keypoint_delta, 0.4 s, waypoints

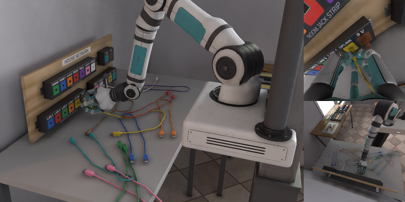R -272 645 1359, -85 44 29, 42 90 -15, 8, tips 0 -13 146, 14 -4 146, 7 9 146, -7 9 146, -14 -4 145. Base. Camera 707, 1 41 91, 100 -3 0

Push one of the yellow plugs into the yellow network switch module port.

R489498504502505498495491501t500511494i487504492m492488491r508488491l512504493 B500500500
